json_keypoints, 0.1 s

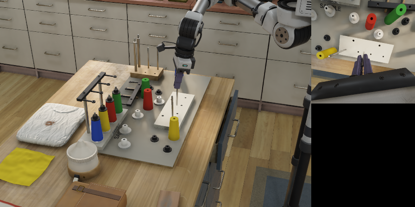R 613 193 136, 16 7 -98, 41 -91 0, 5. Base. Camera 234 1516 897, 28 -80 -52, -95 -33 -1
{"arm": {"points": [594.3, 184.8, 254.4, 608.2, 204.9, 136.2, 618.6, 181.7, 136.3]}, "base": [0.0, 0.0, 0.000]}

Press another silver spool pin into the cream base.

{"arm": {"points": [580.2, 201.5, 252.0, 593.1, 221.9, 134.0, 603.4, 204.2, 133.8]}, "base": [0.1, 0.0, 0.000]}
